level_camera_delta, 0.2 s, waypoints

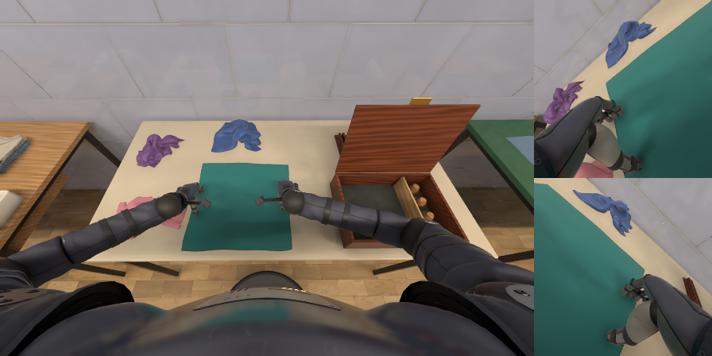R 60 692 345, 0 100 1, -4 -1 100, 68, tips 15 7 125, 21 89 126, 4 92 125, -12 91 122, -28 92 108. L -274 693 332, 0 100 1, 3 2 -100, 82, tips 15 2 124, 21 -95 126, 4 -96 125, -13 -94 122, -28 -95 107. Base. Head 0 57. Camera 707, 0 84 54, 100 0 0

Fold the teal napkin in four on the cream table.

R500502501500500500513t500490498i500506499m500503500r500505500l500504499 L500501501500500500489t501490501i500505500m500503500r500503500l500502501 B500500500 E503501
